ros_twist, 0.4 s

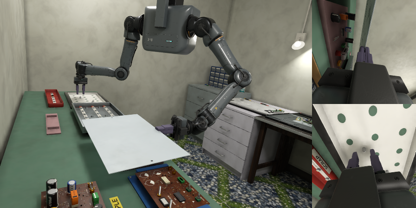R 139 -644 46, 0 0 -100, -86 50 0, 34. L 481 276 103, 87 -50 0, 0 0 100, 1. Base. Camera 1191 664 414, -84 -49 -24, -52 84 11

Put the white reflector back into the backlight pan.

right_twist: {linear: {x: 0.000, y: 0.002, z: -0.074}, angular: {x: 0.00, y: 0.00, z: 0.00}}
right_gripper: {position: 0.034}
left_twist: {linear: {x: 0.000, y: 0.000, z: 0.000}, angular: {x: 0.00, y: 0.00, z: 0.00}}
left_gripper: {position: 0.000}
cmd_vel: {linear: {x: 0.000, y: 0.000}, angular: {z: 0.000}}
